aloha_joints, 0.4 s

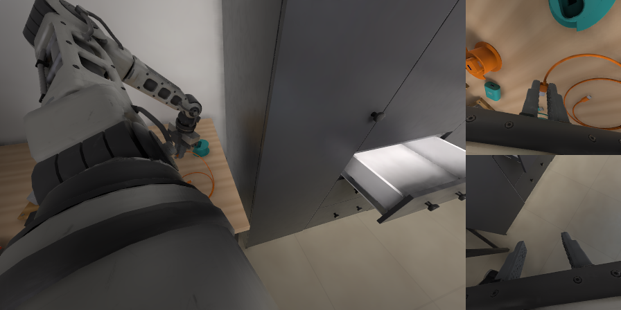R joints 18 48 -16 133 -129 91 20, 414 -216 271, 48 23 -85, 43 -90 0, 58. L joints 14 111 -59 101 -85 64 22, 170 592 194, -33 15 -93, 36 -89 -27, 13. Torso joints 443. Base. Head 57 42. Camera 86 70 623, 41 62 -67, 84 -55 0
[0.241, 1.938, -1.028, 1.765, -1.491, 1.111, 0.386, 0.12, 0.321, 0.838, -0.283, 2.316, -2.254, 1.580, 0.341, 0.52, 0.443, 0.000, 0.000, 0.000, 0.993, 0.734]

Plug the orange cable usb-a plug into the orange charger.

[0.183, 1.953, -1.021, 1.743, -1.580, 1.139, 0.876, 0.00, 0.320, 0.838, -0.283, 2.316, -2.254, 1.580, 0.341, 0.52, 0.443, 0.000, 0.000, 0.000, 0.992, 0.734]
